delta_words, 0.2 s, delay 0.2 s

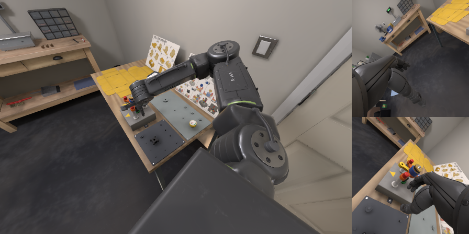R -177 430 421, 1 100 2, -49 -1 87, 42, tips 13 12 105, 20 67 105, 5 67 105, -8 34 55, -18 33 50. L -468 251 71, 0 100 0, 74 0 -67, 81, tips 13 10 103, 18 -89 104, 3 -90 105, -11 -90 102, -24 -88 86. Base. Head -48 49. Camera 593, 0 75 66, 100 0 0

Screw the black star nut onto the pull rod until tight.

R right 52 down 57 near 77 tipnear 1 ccw 12t500500500i500500500m500500501r500500500l500500500 L right 0 tipaway 0 B500500500 E500500
